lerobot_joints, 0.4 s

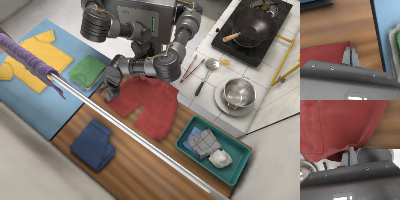R joints 119 -21 -107 128 -64 -9 70, 328 62 811, 31 11 -95, -20 -96 -18, 2. L joints 102 -4 -108 98 -55 -9 -38, 502 -105 797, 27 -31 -91, -76 -65 0, 3. Torso joints 578. Base. Camera 841 224 1751, -37 -9 -93, -22 98 -1
{"right_j1.pos": 118.9, "right_j2.pos": -20.7, "right_j3.pos": -107.0, "right_j4.pos": 127.7, "right_j5.pos": -63.7, "right_j6.pos": -9.5, "right_j7.pos": 69.6, "right_grip.pos": 2, "left_j1.pos": 102.3, "left_j2.pos": -4.2, "left_j3.pos": -107.7, "left_j4.pos": 97.5, "left_j5.pos": -55.3, "left_j6.pos": -9.4, "left_j7.pos": -37.9, "left_grip.pos": 3, "t1.pos": 577.8, "forward.pos": 0.0, "left.pos": 0.0, "turn_left.pos": 0.0}

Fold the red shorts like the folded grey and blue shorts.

{"right_j1.pos": 120.2, "right_j2.pos": -19.9, "right_j3.pos": -105.6, "right_j4.pos": 128.7, "right_j5.pos": -63.8, "right_j6.pos": -9.5, "right_j7.pos": 63.5, "right_grip.pos": 0, "left_j1.pos": 103.8, "left_j2.pos": -3.6, "left_j3.pos": -106.4, "left_j4.pos": 97.9, "left_j5.pos": -56.5, "left_j6.pos": -7.8, "left_j7.pos": -36.3, "left_grip.pos": 5, "t1.pos": 577.8, "forward.pos": 0.1, "left.pos": 0.0, "turn_left.pos": 0.0}
